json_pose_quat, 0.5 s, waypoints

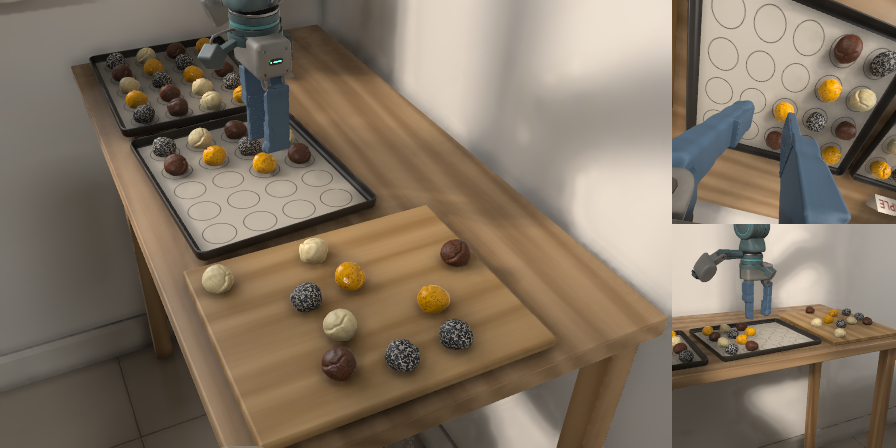R 626 255 68, -1 0 -100, -8 100 0, 38. Camera 353 -584 555, 34 73 -59, 91 -42 0
{"arm": {"position": [0.626, 0.255, 0.068], "rotation": [0.003, 0.038, -0.999, 0.002], "gripper": 0.038}}

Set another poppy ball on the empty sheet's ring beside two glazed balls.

{"arm": {"position": [0.623, 0.049, 0.089], "rotation": [0.004, 0.037, -0.999, 0.003], "gripper": 0.043}}
